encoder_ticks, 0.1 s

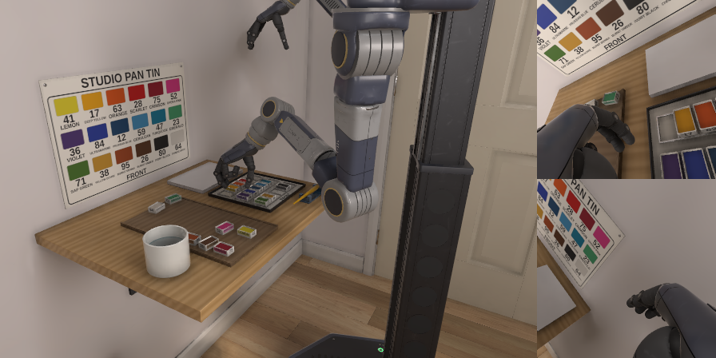R joints 92 88 -45 111 93 -98 18, 366 -383 409, 0 0 -100, 100 0 0, 96, tips 15 -12 123, 21 106 124, 4 106 125, -13 107 122, -28 104 102. L joints -65 10 17 102 -30 -85 45, 391 -33 67, 1 0 -100, -100 -3 -1, 44, tips 15 -17 124, 24 -76 125, 6 -76 125, -10 -39 65, -22 -39 59. Torso joints 674. Base. Camera 117 965 495, 17 -91 -37, -98 -18 0
3097,3048,1538,3312,3102,935,2255,96,15,-12,123,21,106,124,4,106,125,-13,107,122,-28,104,102,1310,2156,2240,3211,1704,1082,2557,44,15,-17,124,24,-76,125,6,-76,125,-10,-39,65,-22,-39,59,674,0,0,2048

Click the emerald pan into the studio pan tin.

3097,3048,1538,3312,3102,935,2256,96,15,-12,123,21,106,124,4,106,125,-13,107,122,-28,104,102,1316,2223,2271,3139,1644,1064,2610,44,15,-17,124,24,-76,125,6,-77,125,-10,-40,65,-22,-39,59,674,0,0,2048
